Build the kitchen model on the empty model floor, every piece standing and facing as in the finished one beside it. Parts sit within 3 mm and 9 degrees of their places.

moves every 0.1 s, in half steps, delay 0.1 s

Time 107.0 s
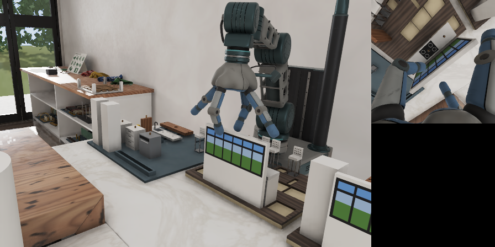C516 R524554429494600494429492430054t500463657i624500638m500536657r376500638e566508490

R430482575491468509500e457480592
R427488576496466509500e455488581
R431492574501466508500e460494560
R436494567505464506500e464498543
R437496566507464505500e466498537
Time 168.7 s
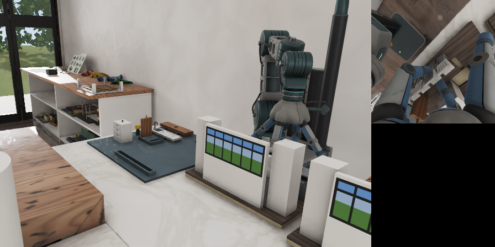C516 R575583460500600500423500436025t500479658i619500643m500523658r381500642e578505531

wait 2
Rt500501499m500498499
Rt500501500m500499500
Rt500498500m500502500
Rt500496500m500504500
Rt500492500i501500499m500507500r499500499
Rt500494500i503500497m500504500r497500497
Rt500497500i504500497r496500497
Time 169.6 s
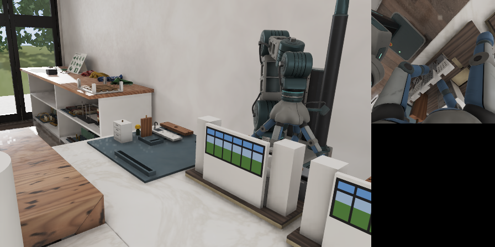C516 R575583460500600500423500436036t500473658i620500642m500528658r380500642e578505531

Ri504500497
Rr498500498
Rr498500498
Ri501500499
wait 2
R499484502t500490500m500509500
R495464504
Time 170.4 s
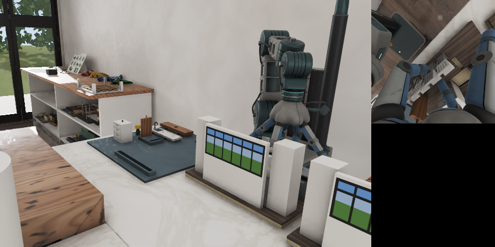C516 R575583460500600500423500436038t500472658i624500639m500529658r376500638e578505531

R478444511
R458436522
R435442533
R418456540
R406474546
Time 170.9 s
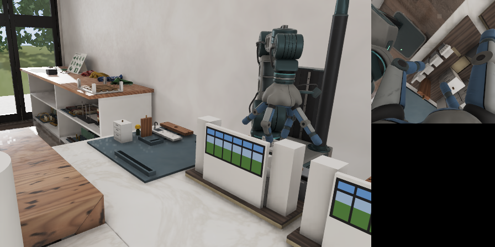C516 R567570464500600499423499436057t500462658i624500638m500537658r376500638e577506536

R404486550
R404492550
R404496550
R405498551
R403498551
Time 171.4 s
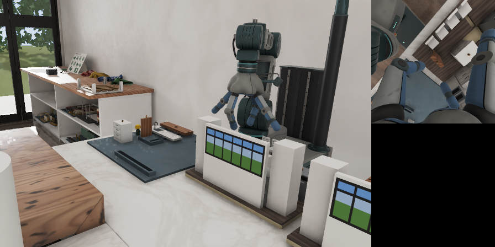C516 R541566477500600499423500436057t500462658i624500638m500537658r376500638e574507541

R402500548
R400502545
R401502540
R399504539
R397506538
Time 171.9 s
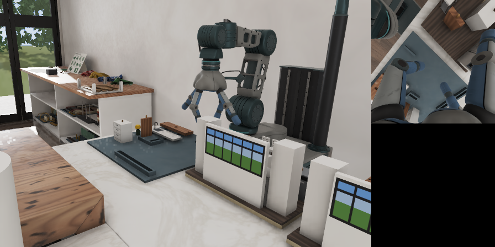C516 R518566488501600499423500436057t500462658i624500638m500537658r376500638e567504540

R399506536
R399506536
R399508536500500503500
R399508536
R399508536
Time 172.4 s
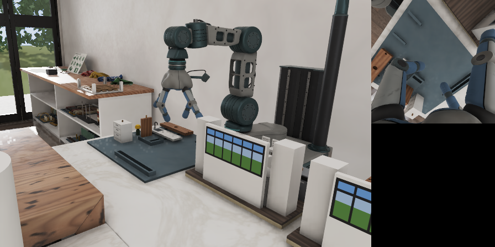C516 R488567500501600500423500436057t500462658i624500638m500537658r376500638e550503536

R399508539
R398508543
R402508546
R405510548
R410510551
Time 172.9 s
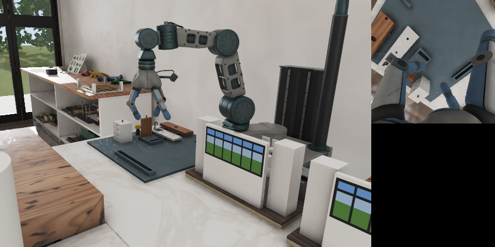C516 R462569511500600500423500436057t500462658i624500638m500537658r376500638e530506535

R415510550
R427512544
R441514535
R462516522
R478516514
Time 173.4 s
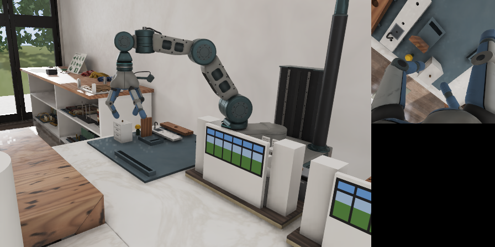C516 R441573524500600500423500436057t500462658i624500638m500537658r376500638e511515538

R491508506
hold
hold
R500500497
R500502497
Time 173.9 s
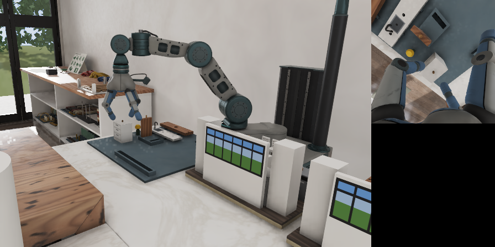C516 R438575526500600500423500436057t500462658i624500638m500537658r376500638e509517539

R500508497
R501516498
R501524498
R501528498
R501526498
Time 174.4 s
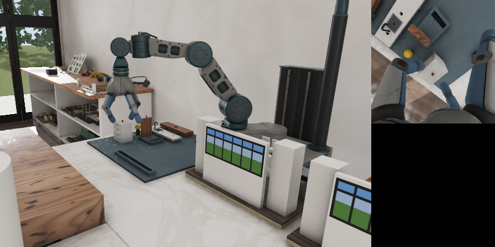C516 R438578525500600500423499436057t500462658i624500638m500537658r376500638e509517539

R500518500
R500508500
hold
hold
Rt500506500m500494500
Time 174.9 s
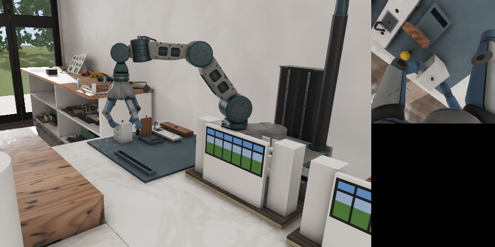C516 R438582525500600500423499436057t500462658i624500638m500537658r376500638e510517538

hold
Rt500506500m500494500
Rt500501499m500494499
Rm500494499
Rt500505498m500495498
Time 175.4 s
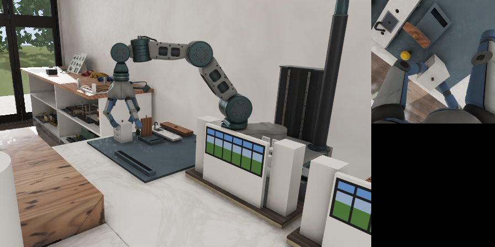C516 R438582525500600500423499436046t500466658i624500638m500531658r376500638e510517538

Rt500510497i498500502m500491496r503500502
Rt500514496i494500505m500486494r507500506
R500500500t500512496i493500506m500484493
Ri493500506r507500505
Ri493500505m500483493r507500505
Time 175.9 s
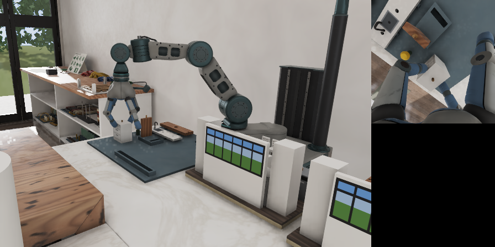C516 R438582525500600500423499436043t500469657i618500643m500531658r382500643e510517538

Rt500510497i493500505r507500505
Ri493500505r507500505
Rt500509497i502500498r495500496
Rr494500496
Ri503500497m500484494
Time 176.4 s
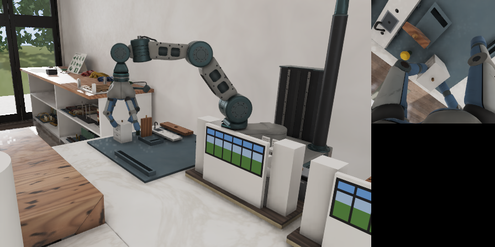C516 R438582525500600500423499436043t500469657i612500648m500531657r387500647e510517538

Ri505500496r495500496
Ri506500495r498500498
Rr498500498
Ri506500495r497500497
hold
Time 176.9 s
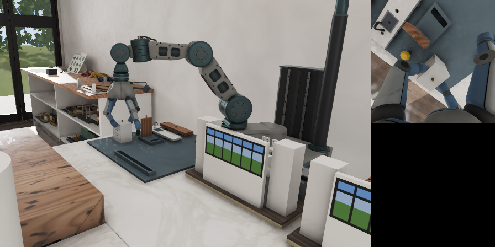C516 R438582525500600500423499436043t500469657i619500642m500531657r381500642e510517538

hold
hold
R500482500
R503460500
R512430496
R524410490
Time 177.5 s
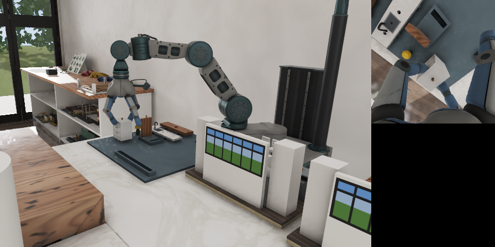C516 R438580525500600500423500436043t500469657i622500639m500531657r379500640e510516538

R545408481
R564416472
R583432466
R595448459
R602462457
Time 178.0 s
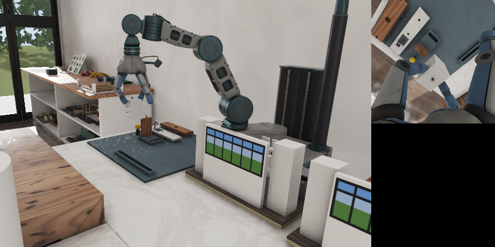C516 R452557519499600500423499436043t500469657i622500639m500531657r379500640e520510536

R603468455
R602476452
R602480449
R599486443
R597490436
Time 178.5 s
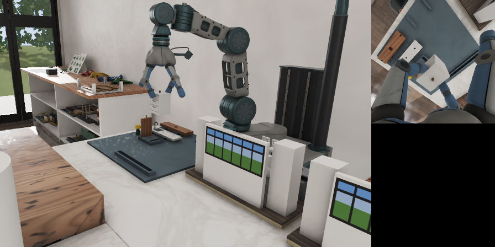C516 R478549507499600500423499436043t500469657i622500639m500531657r379500640e543503535

R593492431e549498496
R590492429
R588494427
R589494423
R587494422
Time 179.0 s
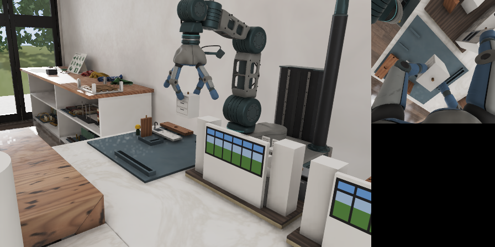C516 R503547489499600500423499436043t500469657i622500639m500531657r379500640e557503533

R584496422
R584496422
R587496422
R586494423
R586494423
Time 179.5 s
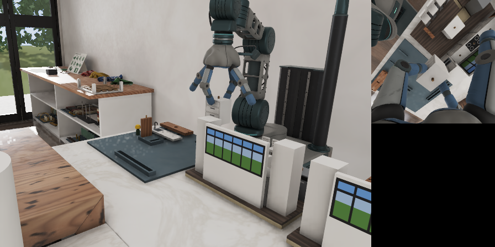C516 R523546471499600500423499436043t500469657i622500639m500531657r379500640e564503526

R584496422
R584500422
R583508424
R582520426
R574542433
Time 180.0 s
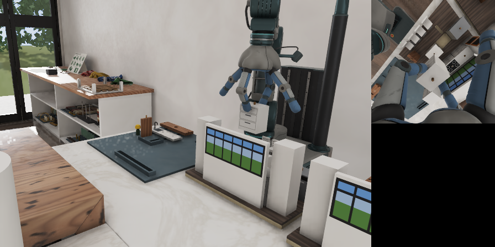C516 R548545448499600500423500436043t500469657i622500639m500531657r379500640e569503514

R562558443
R537556468
R516544484498498499500
R503536495
R501536498e488500506
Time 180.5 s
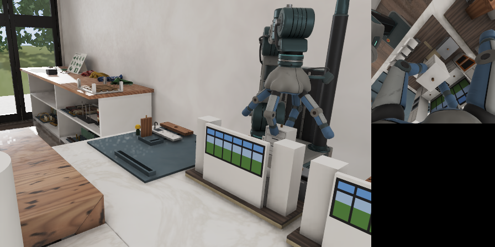C516 R562558436500600500423500436043t500469657i622500639m500531657r379500640e573503506

R503540500e483500507
R499546502
R499552502
R500552500
R500546500
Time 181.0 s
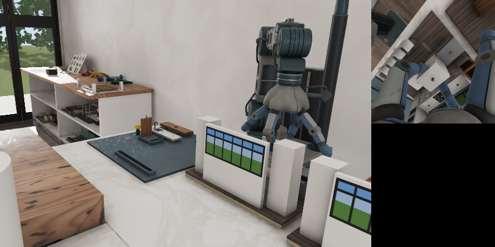C516 R562570435500600500424500435043t500469657i622500639m500531657r379500640e571503507

R500536500
R500522500
hold
R499500502
hold
